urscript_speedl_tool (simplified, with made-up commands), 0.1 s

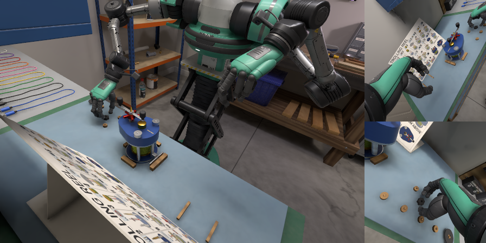R -262 478 636, -3 100 -2, -50 -3 -87, 34, tips 15 23 124, 24 71 125, 7 71 125, -10 40 66, -22 39 59. L 157 219 404, 0 100 1, 90 0 43, 36, tips 15 -21 125, 24 -71 125, 6 -73 125, -10 -40 66, -22 -39 59. Base. Camera 525, 8 60 79, 99 -12 0

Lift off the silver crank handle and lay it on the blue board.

right: speedl(in_tool([0.000, 0.000, 0.000, 0.00, 0.00, 0.00]), a=5)
right: rq_move(167)
right: set_thumb([0.000, 0.000, 0.000])
right: set_index([0.000, 0.000, 0.000])
right: set_middle([0.000, 0.000, 0.000])
right: set_ring([0.000, 0.000, 0.000])
right: set_little([0.000, 0.000, 0.000])
left: speedl(in_tool([0.155, -0.181, 0.008, -0.01, 0.00, 0.62]), a=5)
left: rq_move(173)
left: set_thumb([0.000, -0.021, -0.005])
left: set_index([0.000, 0.013, -0.005])
left: set_middle([0.000, 0.000, 0.000])
left: set_ring([0.000, 0.000, 0.000])
left: set_little([0.000, 0.000, 0.000])
set_base([0.000, 0.000, 0.00])
